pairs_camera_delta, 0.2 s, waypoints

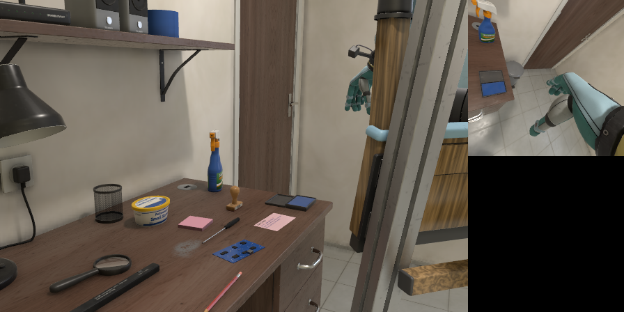R 389 -147 1282, -1 98 21, -28 -20 94, 91, tips 15 -12 123, 19 105 124, 4 83 122, -13 89 122, -28 97 106. Camera 450, 1 -98 -21

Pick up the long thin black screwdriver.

position x=+0 y=+0 z=+0 grip=-20 index index_x=-3 index_y=+0 index_z=+0 middle middle_x=+2 middle_y=-40 middle_z=-43 ring ring_x=+3 ring_y=-50 ring_z=-52 little little_x=+7 little_y=-60 little_z=-32
